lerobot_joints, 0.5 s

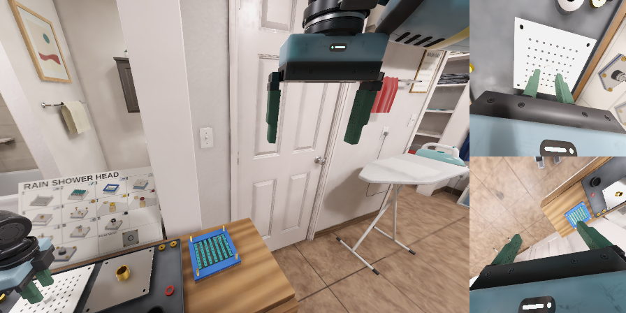R joints 155 21 -87 76 -52 115 -115, 419 -106 487, 0 0 -100, 0 100 0, 110. L joints 109 82 -97 98 88 -82 -52, 422 524 62, -1 1 -100, 93 37 -1, 30. Torso joints 450. Base. Camera 181 3 543, 93 3 -36, 3 -100 0
{"right_j1.pos": 154.6, "right_j2.pos": 20.8, "right_j3.pos": -87.2, "right_j4.pos": 76.1, "right_j5.pos": -52.3, "right_j6.pos": 115.0, "right_j7.pos": -115.0, "right_grip.pos": 100, "left_j1.pos": 108.9, "left_j2.pos": 82.1, "left_j3.pos": -96.7, "left_j4.pos": 97.9, "left_j5.pos": 88.2, "left_j6.pos": -81.5, "left_j7.pos": -52.1, "left_grip.pos": 27, "t1.pos": 449.8, "forward.pos": 0.0, "left.pos": 0.0, "turn_left.pos": 0.0}

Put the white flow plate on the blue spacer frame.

{"right_j1.pos": 154.6, "right_j2.pos": 20.8, "right_j3.pos": -87.2, "right_j4.pos": 76.1, "right_j5.pos": -52.3, "right_j6.pos": 115.0, "right_j7.pos": -115.0, "right_grip.pos": 100, "left_j1.pos": 107.0, "left_j2.pos": 81.8, "left_j3.pos": -97.3, "left_j4.pos": 96.8, "left_j5.pos": 88.1, "left_j6.pos": -78.9, "left_j7.pos": -53.4, "left_grip.pos": 27, "t1.pos": 449.8, "forward.pos": 0.0, "left.pos": 0.0, "turn_left.pos": 0.0}
